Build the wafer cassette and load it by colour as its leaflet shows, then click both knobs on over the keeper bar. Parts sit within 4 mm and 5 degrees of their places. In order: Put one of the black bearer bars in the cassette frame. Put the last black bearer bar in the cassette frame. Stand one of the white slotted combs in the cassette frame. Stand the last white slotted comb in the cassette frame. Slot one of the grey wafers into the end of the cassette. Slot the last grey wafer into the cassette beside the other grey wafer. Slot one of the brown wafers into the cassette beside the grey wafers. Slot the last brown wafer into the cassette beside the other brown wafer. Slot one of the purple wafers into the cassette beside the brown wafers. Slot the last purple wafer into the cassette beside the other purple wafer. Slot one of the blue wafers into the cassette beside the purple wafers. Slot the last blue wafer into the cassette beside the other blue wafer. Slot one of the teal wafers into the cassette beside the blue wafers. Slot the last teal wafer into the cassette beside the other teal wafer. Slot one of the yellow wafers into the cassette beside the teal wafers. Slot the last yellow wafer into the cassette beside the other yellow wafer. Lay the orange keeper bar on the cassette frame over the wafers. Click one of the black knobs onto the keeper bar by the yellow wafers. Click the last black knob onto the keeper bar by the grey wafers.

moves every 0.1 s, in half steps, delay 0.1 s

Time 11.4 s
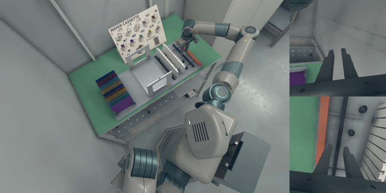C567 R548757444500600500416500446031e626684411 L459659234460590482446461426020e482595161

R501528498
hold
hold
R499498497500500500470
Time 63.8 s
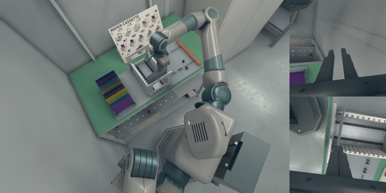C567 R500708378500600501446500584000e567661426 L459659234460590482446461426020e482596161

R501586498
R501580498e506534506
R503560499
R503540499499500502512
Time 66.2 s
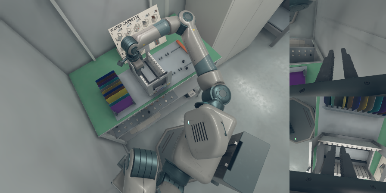C567 R463709375501600500446501584012e536657420 L459659233459590482446461426020e482596161

R367538489
R367538489
R367538489
R367538489
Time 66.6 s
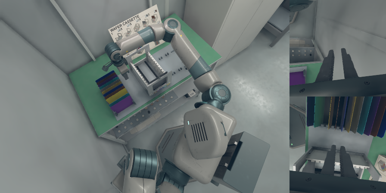C567 R443715373501600500446501584012e517660412 L459659233459590482446461426020e482596161

R373538490
R394532491
R420524493
R453514497
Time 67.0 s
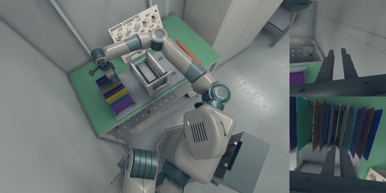C567 R420722371501600500446501584012e500664401 L459659233460590482446461426020e482596161

hold
hold
hold
hold
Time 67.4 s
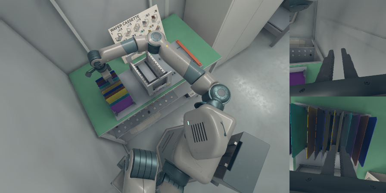C567 R416723371500600500446500584012e496665397 L459659233460590482446461426020e482596161

hold
hold
hold
R504496501
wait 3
R504510499
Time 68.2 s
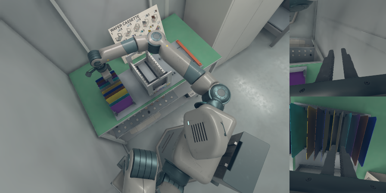C567 R416723371500600500446500584012e496665398 L459659233460590482446461426020e482596161

R504522499
R504538499
R504546499
R505546497
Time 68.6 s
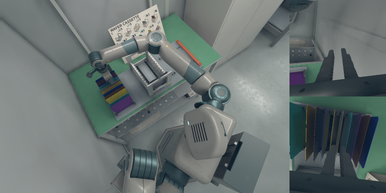C567 R416726371500600500446500584012e496666398 L459659233460590482446461426020e482596161

R505538497
R504524499
hold
hold
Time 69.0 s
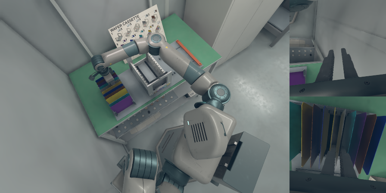C567 R416733370500600500446500584012e496670399 L459659233460590482446461426020e482596161

R503498499500500500488
hold
hold
hold
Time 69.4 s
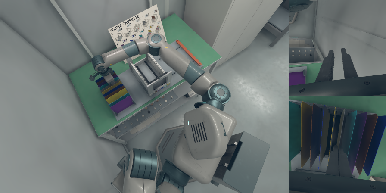C567 R416733370500600500446500584000e496670399 L459659233460590482446461426020e482596161

R502496501
R502480501
R504460501
R503424499e495452488
R504396499
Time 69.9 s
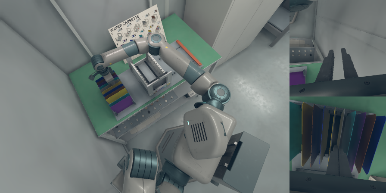C567 R416731370500600500446500584000e496669399 L459659233460590482446461426020e482596161

R504376499
R511372504
R532384519
R558404536
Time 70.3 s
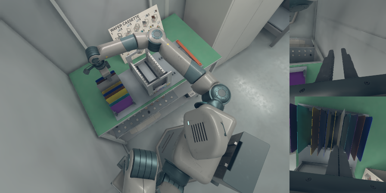C567 R417713371500600500446500584000e497658397 L459659233460590482446461426020e482596161

R586438553
R604466563
R613486568e605482565
R616494571e613480562
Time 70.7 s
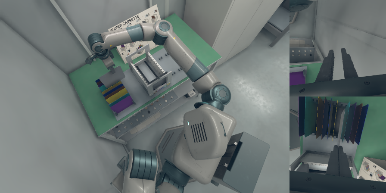C567 R426701377499600501446499584000e507652403 L459659233460590482446461426020e482596161

R618498570
R621500562499500497500
R624500546
R629498525
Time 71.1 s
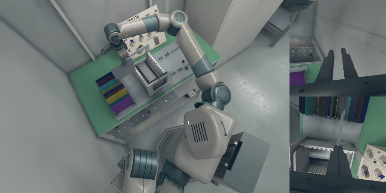C567 R447700390499600501446499584000e527650414 L459659233460590482446461426020e482596160

R629498498
R629496477
R630496462e598504521
R629498458e598504517
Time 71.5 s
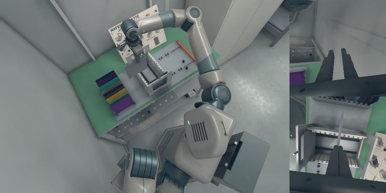C567 R468700392499600500446499584000e546652421 L459659234460590482446461426020e482596161

R628498455e597504512
R621502457e589510510
R595514466e569514508
R562524478e544516506
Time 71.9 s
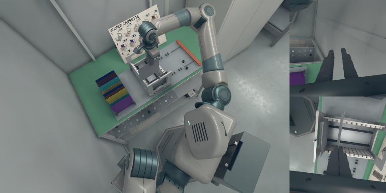C567 R487700386499600501446499584000e563653424 L459659234460590482446461426020e482596161

R532522487
hold
hold
hold
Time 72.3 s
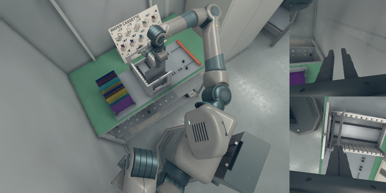C567 R497703383500600500446500584000e569655425 L459659234460590482446461426020e482595161

hold
hold
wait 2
R499498496
hold
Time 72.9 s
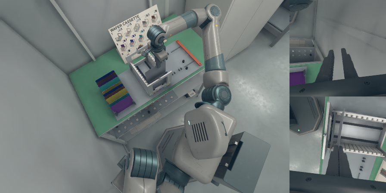C567 R498703383500600500446500584000e569655425 L459659234460590482446461426020e482595161

hold
hold
hold
R501510498
R501522498
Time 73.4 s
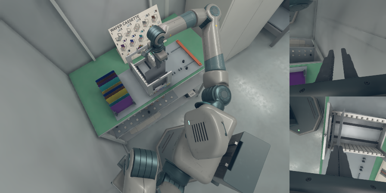C567 R497703383500600500446500584000e568655425 L459659234460590482446461426020e482595161

R503536499
R503548499
R503566499
R501582498
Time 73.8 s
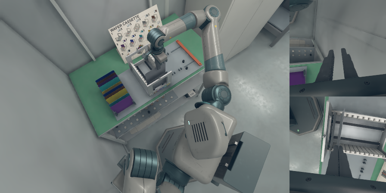C567 R497708383500600500446500584000e568658425 L459659234460590482446461426020e482595161

R503586499e504538508
R503580499e503532505
R503562499
R503540497500500500512
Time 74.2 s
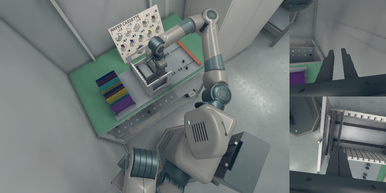C567 R497721383500600500446500584000e569664426 L459659234460590482446461426020e482595161

R503520497
R501508498
hold
hold
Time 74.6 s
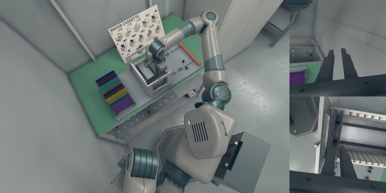C567 R498728383500600500446500584012e569667427 L459659234460590482446461426020e482596161

hold
hold
R503480499
R503458499
R501422498
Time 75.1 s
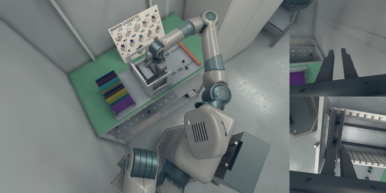C567 R497728383501600500446500584012e569666427 L459659234460590482446461426020e482596161

R493398496
R471390486e462440488
R442402477
R412432465
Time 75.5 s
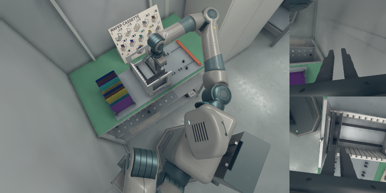C567 R496713383500600500446500584012e567660426 L459659234459590482446461426020e482596161

R391464459
R379490457
R376506456
R378518454e379490465
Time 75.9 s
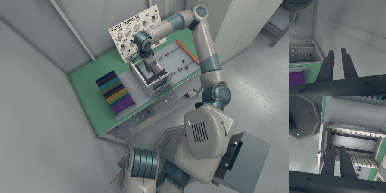C567 R479705376501600500446501584012e549652422 L459659234459590482446461426020e482596161

R380528455
R380536455
R381544457
R383548458
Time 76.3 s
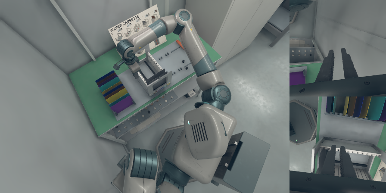C567 R461708370501600500446501584012e528651415 L459659233459590482446461426020e482595161

R383548460
R385548459
R389546460
R408540466
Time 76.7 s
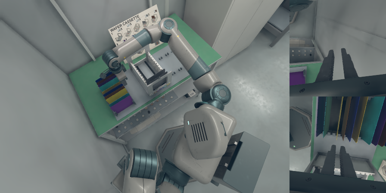C567 R441716363502600500446501584012e510655406 L459659233460590482446461426020e482596161

R432530476
R462518488
hold
hold
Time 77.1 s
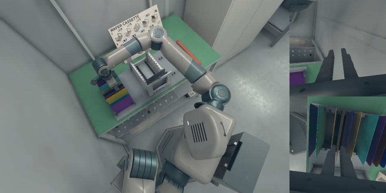C567 R425723357502600500446501584012e499659399 L459659233460590482446461426020e482596161

hold
R502498501
hold
R500504500
R502514501499500502500
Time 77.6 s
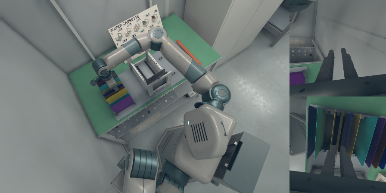C567 R425723357501600500446500584012e499659398 L459659233460590482446461426020e482596161

R502530501
R502542501501500503500
R502546501e499520504
R503542499
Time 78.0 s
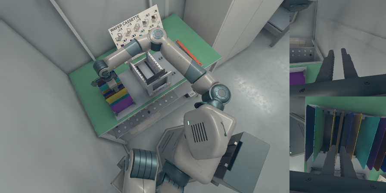C567 R425727357500600500446500584012e498662399 L459659233460590482446461426020e482596161

R504530499
R503516497
R503506499
hold
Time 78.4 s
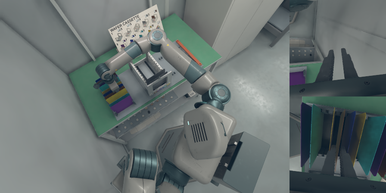C567 R425733357499600500446499584012e498664399 L459659233460590482446461426020e482596161

R502498501500500500488
hold
hold
hold
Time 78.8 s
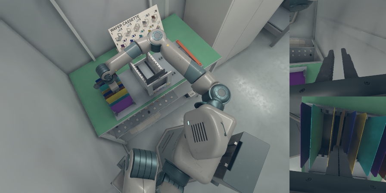C567 R425733356500600500446499584000e498664399 L459659233460590482446461426020e482596161

R502488501
R502472501
R502444501
R504412501
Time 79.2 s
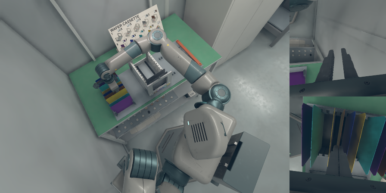C567 R425731356500600500446500584000e498664399 L459659233460590482446461426020e482596161

R504384501
R504370501
R517374507
R538390521
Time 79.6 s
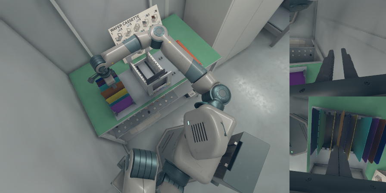C567 R425713357499600500446499584000e499655398 L459659233460590482446461426020e482596161

R566420538
R592454555e582476552
R609480565
R616494569
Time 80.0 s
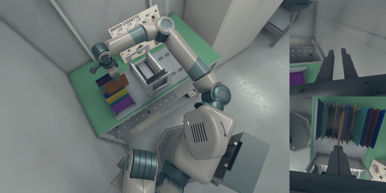C567 R433701362499600501446499584000e508647402 L459659233460590482446461426020e482596161

R618498563
R620500558
R624500551
R628500546
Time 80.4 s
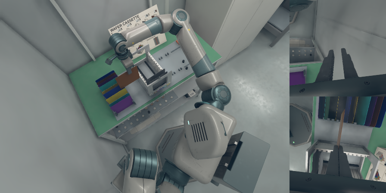C567 R455700374499600500446499584000e526648413 L459659233460590482446461426020e482596161

R629500542e619514541
R631500538e621516535
R629500537e623518529
R629500537e623524523
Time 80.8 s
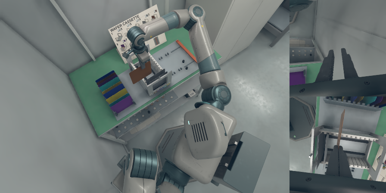C567 R476700382498600501446499584000e547651421 L459659234460590482446461426020e482596161

R610508531e606528517
R579520521e576528512
R545524510e544518506
R520518504e518512504
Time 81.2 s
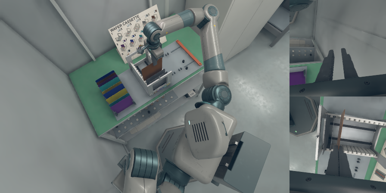C567 R493702387499600500446499584000e565655424 L460659234460590482446461426020e482596161

hold
hold
hold
hold
R503510497
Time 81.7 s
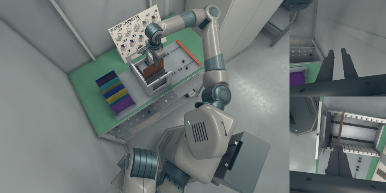C567 R494704388499600500446499584000e568657425 L459659234460590482446461426020e482595161

R503522497
R501536496
R501548498
R501566498
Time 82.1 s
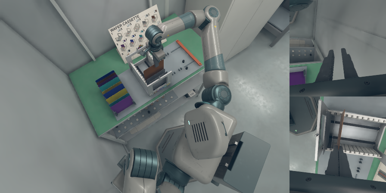C567 R494707388499600500446500584000e568658425 L459659234460590482446461426020e482595161

R503584499
R503586499
R503580499e504534506
R503560499e503522503
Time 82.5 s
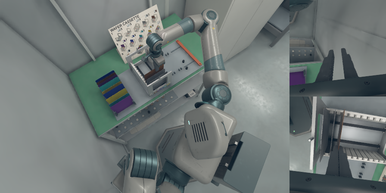C567 R494722388500600500446500584000e569664427 L459659234460590482446461426020e482595161

R501540498500500500512
R501520498
hold
hold
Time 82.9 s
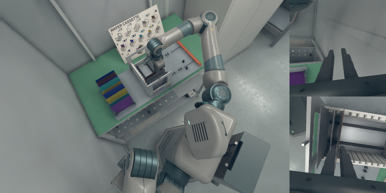C567 R494729388500600500446500584012e569667427 L459659234460590482446461426020e482595161

hold
hold
R501480496
R501458498
R501424498
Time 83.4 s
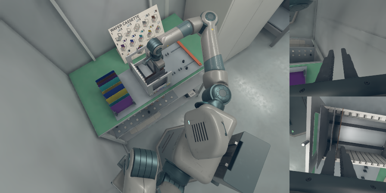C567 R494727388500600500446500584012e569667427 L459659234460590482446461426020e482595161

R494398498
R473390498e466446489
R444400497e439444487
R411432495e411452484
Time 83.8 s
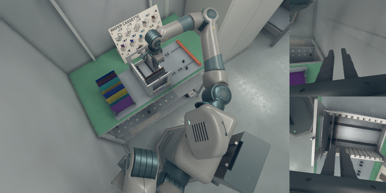C567 R492712388499600500446500584012e567661426 L460659234459590482446461426020e482595161

R386462495
R373486495
R369498496
R369508496
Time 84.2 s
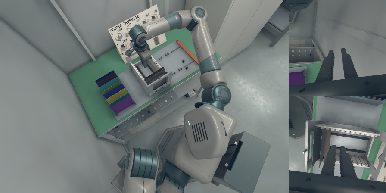C567 R476705387500600500446500584012e551655423 L459659234459590482446461426020e482595161

R371516496
R372526494e390502462
R373534497
R375538497
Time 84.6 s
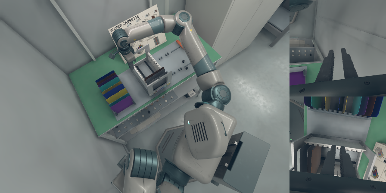C567 R451708386501600499446501584012e531654417 L459659234459590482446461426020e482596161

R375542497
R375542497
R375544497
R377542498
